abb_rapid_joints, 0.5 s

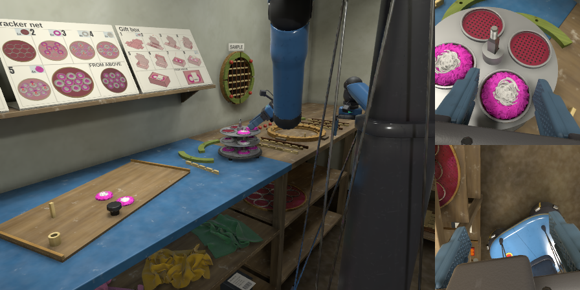R joints -3 24 85 0 -108 28, 572 -187 857, 0 0 -100, -42 -91 0, 94. L joints -15 23 79 -51 -101 -97, 591 253 902, 16 75 -64, 98 -20 0, 64. Torso joints 670. Base. Camera -789 405 1233, 95 1 -30, 0 -100 -1
T_ROB_R: MoveAbsJ [-3.3,23.5,84.7,0.1,-108.0,28.3], vmax, fine, tool0;
T_ROB_R: g_MoveTo 94.0;
T_ROB_L: MoveAbsJ [-15.3,23.0,79.2,-51.1,-100.5,-97.2], vmax, fine, tool0;
T_ROB_L: g_MoveTo 63.6;
Set_torso [669.9];
Set_base [0.0,0.0,0.0];

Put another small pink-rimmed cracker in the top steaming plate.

T_ROB_R: MoveAbsJ [-3.3,23.6,84.7,0.1,-108.0,28.3], vmax, fine, tool0;
T_ROB_L: MoveAbsJ [-13.6,24.0,82.8,-52.3,-105.2,-98.8], vmax, fine, tool0;
Set_base [0.1,0.0,0.0];
